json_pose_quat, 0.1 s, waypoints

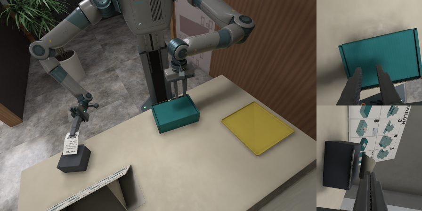R 590 -560 119, 98 -17 -5, 5 -1 100, 0. L 568 43 197, 0 0 -100, 1 -100 0, 30. Base. Camera 1138 -107 790, -67 3 -74, 20 97 -14
{"right": {"position": [0.590, -0.560, 0.119], "rotation": [0.525, 0.555, 0.468, 0.444], "gripper": 0.000}, "left": {"position": [0.568, 0.043, 0.197], "rotation": [0.002, -1.000, -0.005, 0.000], "gripper": 0.030}, "base": [0.000, 0.000, 0.000]}

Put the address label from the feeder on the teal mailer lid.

{"right": {"position": [0.577, -0.454, 0.124], "rotation": [0.523, 0.556, 0.469, 0.444]}, "left": {"position": [0.568, 0.043, 0.196], "rotation": [0.001, -1.000, -0.003, -0.005]}}
